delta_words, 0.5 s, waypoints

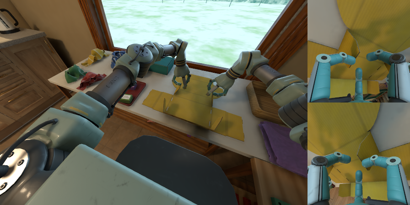R 351 446 462, -25 96 12, 7 14 -99, 34, tips 0 -29 133, 14 9 127, -24 15 132. L 194 446 535, 25 96 -12, 80 -14 58, 34, tips 0 28 133, 15 -8 127, -25 -14 133. Base. Head 23 49. Camera 521, 0 75 66, 100 0 0

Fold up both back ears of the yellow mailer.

R left 34 down 27 away 17 tipaway 2 tipleft 5 open 8t500500500i511506507m500500500 L right 35 down 26 near 16 tipnear 3 tipright 6 open 8t500500500i510493507m500500500 B500500500 E500500
